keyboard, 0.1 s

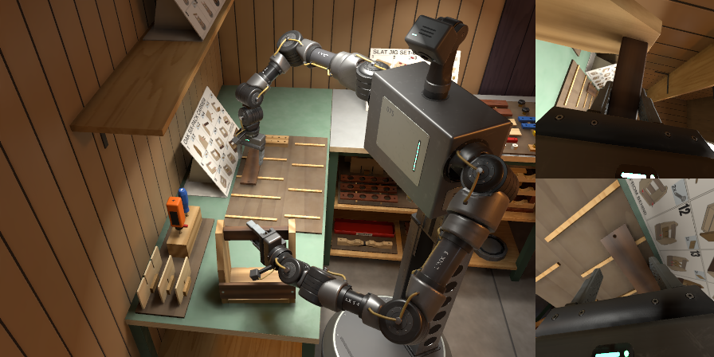R -105 1154 1489, -6 100 -1, -90 -5 43, 82. L -80 1020 964, -59 5 80, 0 -100 6, 42. Base. Camera 1264, -2 65 76, 100 3 0

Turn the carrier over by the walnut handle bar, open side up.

R> d2 f7 w19 q3 L> f1 s4 i1 z22
